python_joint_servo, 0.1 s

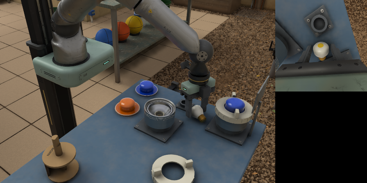R joints 19 51 33 88 -38 48 -124, 640 25 24, 8 -4 -100, 44 90 0, 56. Torso joints 532. Camera 893 -687 606, -48 67 -56, 82 58 -1
arm.servo_j([0.323, 0.886, 0.578, 1.540, -0.666, 0.842, -2.167])
arm.gripper.move(0.056)
torso.move(0.532)

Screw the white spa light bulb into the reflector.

arm.servo_j([0.182, 0.774, 0.395, 1.717, -0.878, 0.584, -1.889])
